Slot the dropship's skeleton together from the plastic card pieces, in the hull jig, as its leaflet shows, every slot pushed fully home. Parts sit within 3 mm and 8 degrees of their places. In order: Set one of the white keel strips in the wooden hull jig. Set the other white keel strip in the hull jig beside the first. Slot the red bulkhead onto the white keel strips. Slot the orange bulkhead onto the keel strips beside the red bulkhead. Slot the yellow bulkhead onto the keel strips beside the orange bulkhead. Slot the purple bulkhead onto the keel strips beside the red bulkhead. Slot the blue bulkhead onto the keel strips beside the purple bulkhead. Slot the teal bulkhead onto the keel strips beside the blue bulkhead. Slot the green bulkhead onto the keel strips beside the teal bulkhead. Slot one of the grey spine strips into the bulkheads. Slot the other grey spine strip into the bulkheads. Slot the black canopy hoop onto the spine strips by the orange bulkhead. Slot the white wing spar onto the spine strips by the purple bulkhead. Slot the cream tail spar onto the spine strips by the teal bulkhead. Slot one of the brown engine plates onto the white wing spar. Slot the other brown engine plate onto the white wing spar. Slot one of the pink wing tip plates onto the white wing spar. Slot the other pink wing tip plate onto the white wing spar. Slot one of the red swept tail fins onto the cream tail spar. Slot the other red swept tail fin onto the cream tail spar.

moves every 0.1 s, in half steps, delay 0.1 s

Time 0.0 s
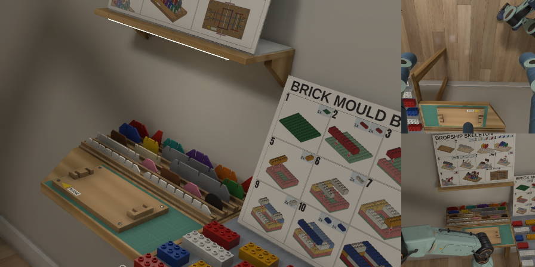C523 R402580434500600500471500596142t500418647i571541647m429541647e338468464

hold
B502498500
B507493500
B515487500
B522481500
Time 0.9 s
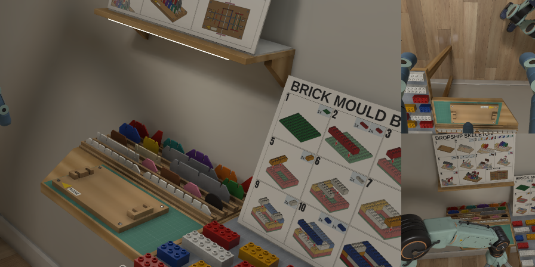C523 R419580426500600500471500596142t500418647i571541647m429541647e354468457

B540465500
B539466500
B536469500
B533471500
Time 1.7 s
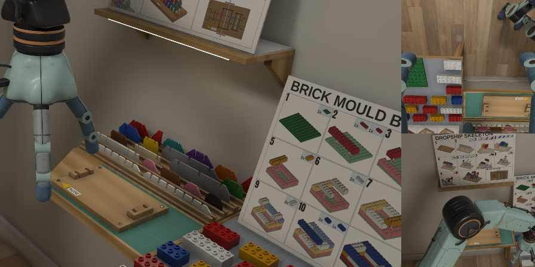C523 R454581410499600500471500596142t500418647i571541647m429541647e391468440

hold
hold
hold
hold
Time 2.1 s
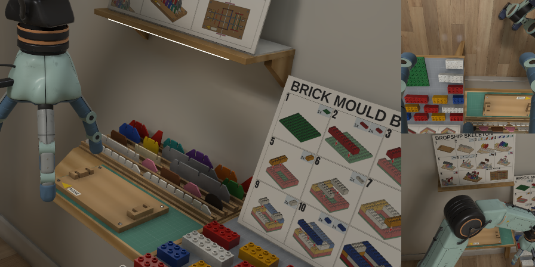C523 R454580410500600500471500596142t500418647i571541647m429541647e391468440

hold
hold
hold
R501494518500506500500t500508500i493496500m507496500
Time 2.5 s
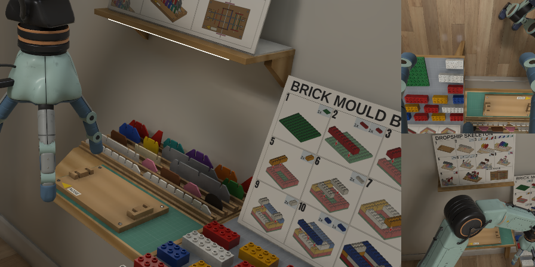C523 R455580410500600500471500596142t500418647i571541647m429541647e391468440

R501486537500512500500t500512500i490494500m510494500
R502478555500516500500t500511500i490495500m510495500
R502474568500520500500t500508499i491495499m509495499
R504470583500526500500t500506500i491495500m509495500
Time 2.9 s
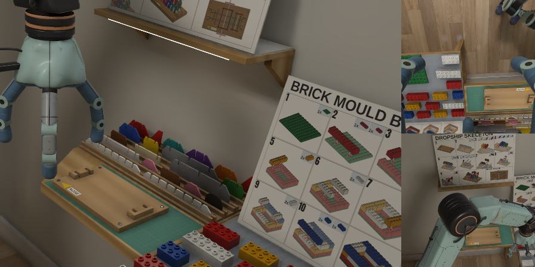C523 R455576421500600500483500598121t500431647i559534647m441534647e388465445

R504466595500530500500t500505500i491494500m509494500
R504464599502530499500t500506500i490494500m510494500
R504462602503530501500t500507500i490494500m510494500
R504462602503532501500t500508500i490494500m510494500
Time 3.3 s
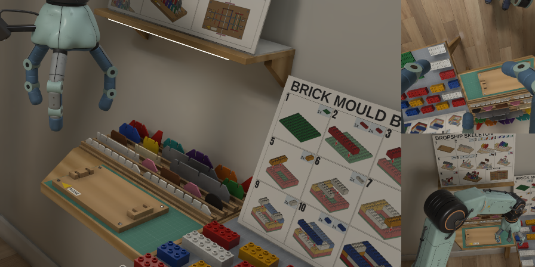C523 R456568441500600499505501600097t500439647i547527647m453527647e382462453

R504462602503532501500t500508500i490494500m510494500
R503462600502532499500t500508500i490494500m510494500
R503462600500532500500t500508500i489494500m511494500
R504462602501532502500t500509500i489494500m511494500
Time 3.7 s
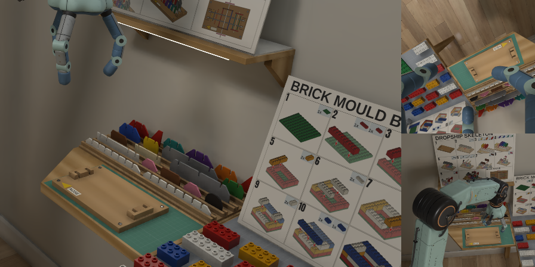C523 R456561461500600499526501596076t500448647i537521647m463521647e379461457

R505464601503532501500t500511500i489494500m511494500
R505464601503532501500t500512500i489494500m511494500
R503462600503532501500t500512500i489494500m511494500
R502464596502530499500t500512500i489493500m511493500
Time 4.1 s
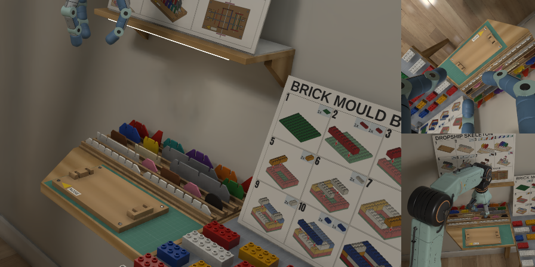C523 R457552485500600499551501586044t500463647i523513647m477513647e379461464

R502468591502528499500t500513500i495497500m505497500
R502472580503524501500t500513500i494497500m506497500
R502476568501520502500t500513500
R503482549500516500500t500504498i493496497m507496497
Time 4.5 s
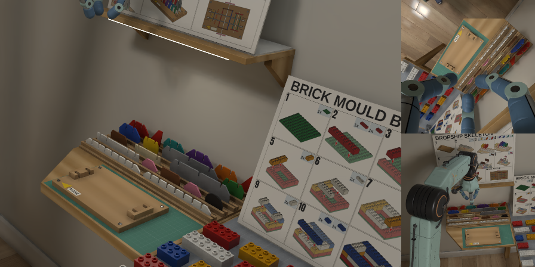C523 R457546501500600500565500576024t500477647i516509647m484509647e380462468

R501488534502512499500t500513494i481489489m519489489
R499492519t500505498i494496497m506496497
Rt500512496i489493493m511493493
Rt500514493i483491488m517491488
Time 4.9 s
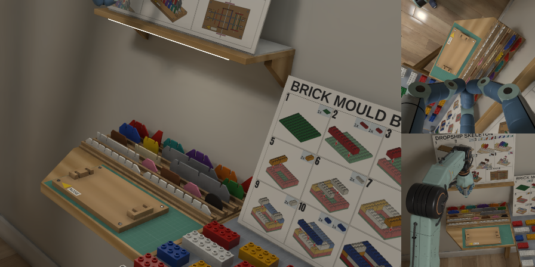C523 R458544508500600500570500571002t500487643i507503643m493503643e382463471

Rt500496503i507506504m493506504
hold
R500506500i508506504m492506504
R500516500m495503502e503518501
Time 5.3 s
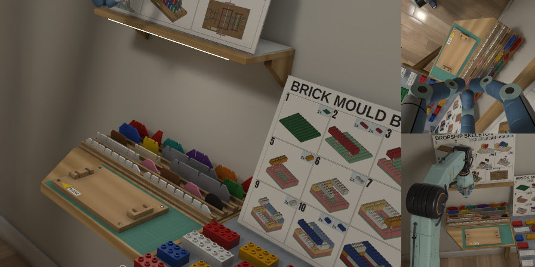C523 R458544508500600500570500571010t500486646i511506645m489506645e382463471

R500526500m498501501e500532500
R497534499498500501500e500544500
R497534499e499546498
R500544500e499548498
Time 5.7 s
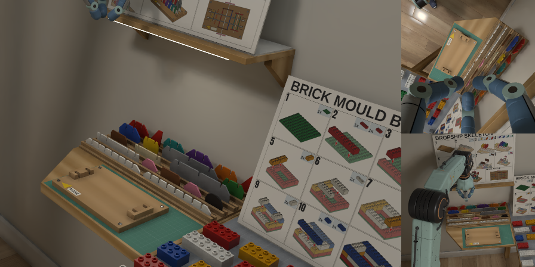C523 R457550507500600499570501571016t500485646i514508646m486508647e382469471

R502552499e500550500
R500548500e500548500
R500542500e499544498
R501538502e499542498
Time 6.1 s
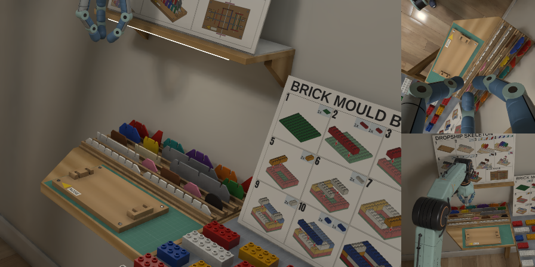C523 R457562507500600499570501571016t500485646i514508646m486508647e382482471

R503538501e500540500
R503538501e500540500
R500540500e500540500
R500544500e500540500
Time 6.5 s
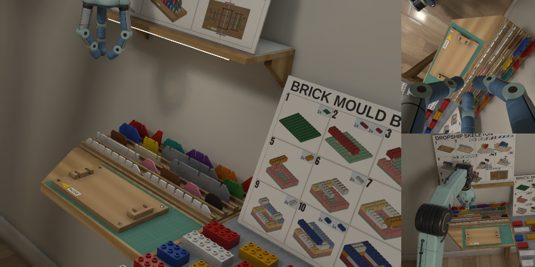C523 R458569508500600499570501571016t500485646i514508646m486508647e382489471

R500542500e502540499
R500540500e502540499
R500542500e502540499
R503542501e502540499
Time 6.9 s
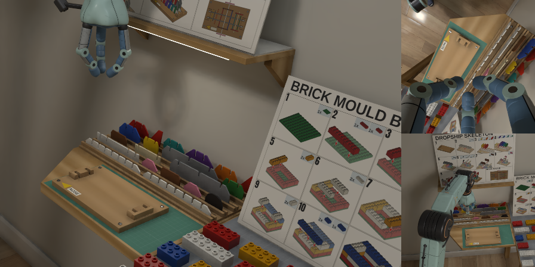C523 R458578508500600499570501571016t500485646i514508646m486508647e382498471

R503544501e502540499
R500540500e502540499
R500540500e501540497
R500542500e502542499
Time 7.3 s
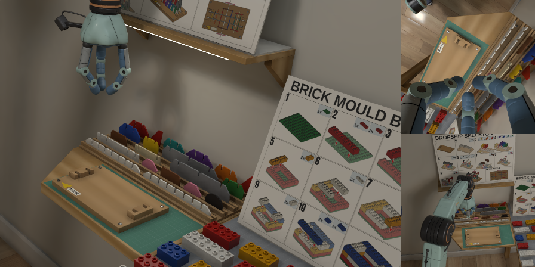C523 R458587508500600499570501571016t500485646i514508646m486508647e383506470

R501542502e502542499
R500540500e501540497
R500540500e501540497
R500538500e501540497
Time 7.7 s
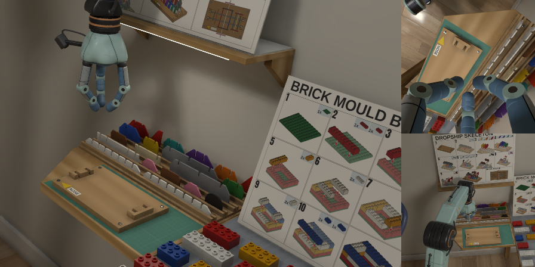C523 R458597508500600499570501571016t500485646i514508646m486508647e383515470

R500538500e501540497
R500538500e501538497
R500536500e500536496
R499530498e498534497
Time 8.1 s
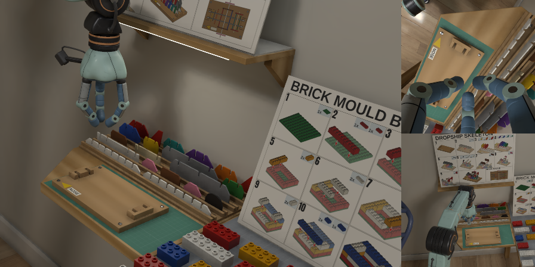C523 R458605508500600499570500571016t500485646i514508646m486508647e383524470

R497524499e498530497
R498516501502500499500e498518497
R500508500
hold
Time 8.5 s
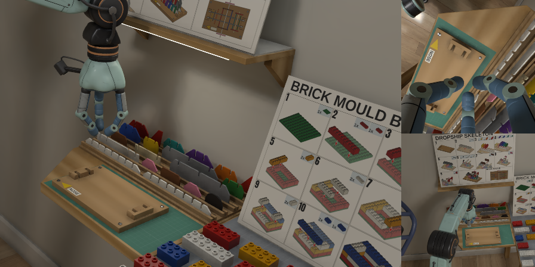C523 R458609508500600500570500571016t500485646i514508646m486508647e382530469

hold
hold
hold
R501506506
R501512513
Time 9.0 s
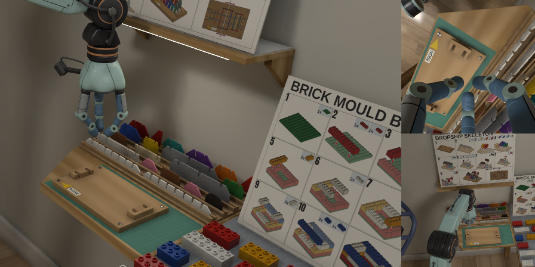C523 R458610508500600500570500571016t500485646i514508646m486508647e382530469

R504520523503500498500
R506528534504500495500
R508536542504502495500
R509542551506502494500
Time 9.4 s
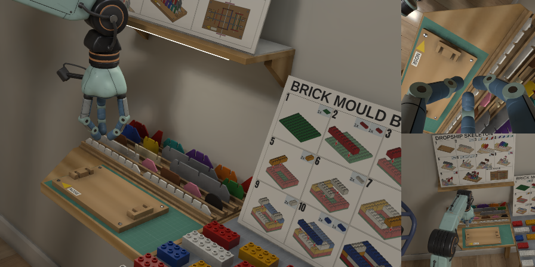C523 R459614514502600502570497571016t500485646i514508646m486508647e384531471

R509546555508500493500
R510544552508500493500
R508538546506500494500
R507530535505500497500
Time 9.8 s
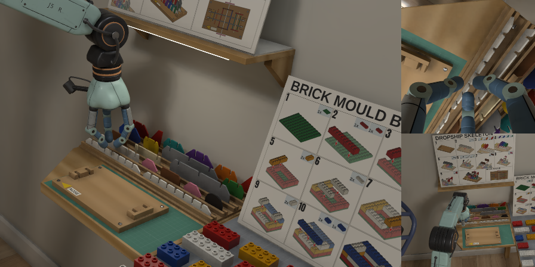C523 R461624525507600507570491570016t500485646i514508646m486508647e388534475

R502516520502500499500
R502508508498500501500
hold
hold
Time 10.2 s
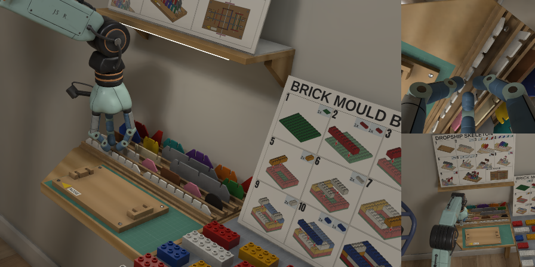C523 R462627529507600507570490570016t500485646i514508646m486508647e391536478

hold
R500504500499500503500
R500510500498500504500
R502516499494500506500
R500518500494500506500
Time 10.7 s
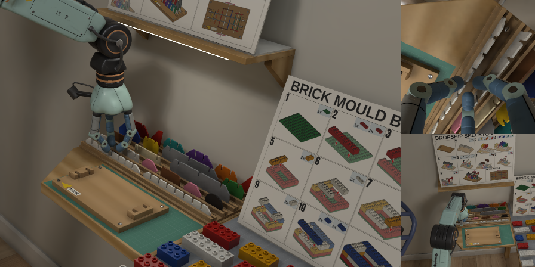C523 R462628529505600506570492570016t500485646i514508646m486508647e392537479

R501516502496500505500
R500510500498500504500
hold
hold
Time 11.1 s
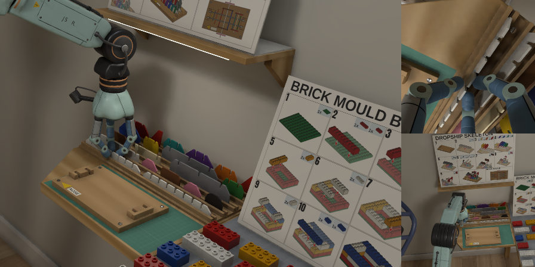C523 R462631529501600503571497571016t500485646i514508646m486508647e394540481

Rt500504500i496498500m505497499
hold
Rt500504500i496498500m505497500
Rt500504500i496498500m504498500
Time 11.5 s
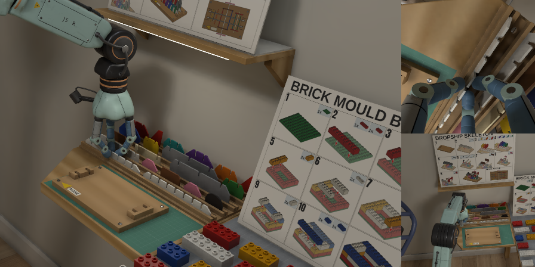C523 R462631529502600503571497571009t500488646i511506647m490506646e394540481

Rt500504500i496498500m504498500
Rt500499500i496497500m505497500
Ri500500499
Rt500513493i485491490m515490490
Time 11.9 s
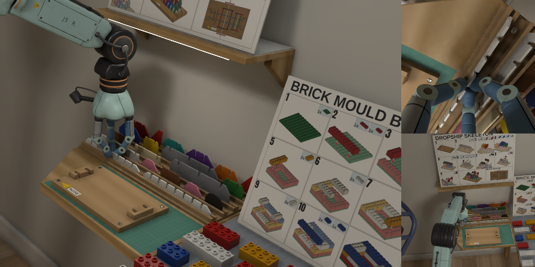C523 R462631529502600503571497571004t500488647i508505647m493505648e394539481

Rt500526484i471483475m528483474
Rt500533476i464478462m536478460
Ri465479463m535479461
R500496500502500499500
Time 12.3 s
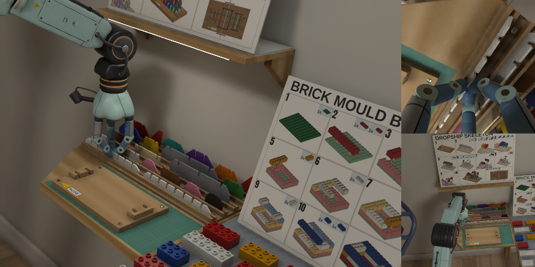C523 R462631529502600503571497571000t500492645i505504645m496504646e394540481

R500492500502500496500i466479464m534479462
R500484500505500493500
R500480496507500492500
R504484475
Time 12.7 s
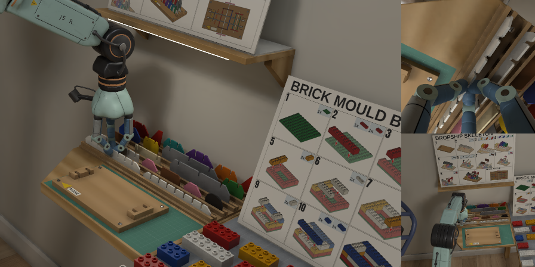C523 R462629529505600505570492571000t500492645i505504645m496504646e391537478

R509490448
R513494427498500504500
R515494415496500505500
R518494411493500504500
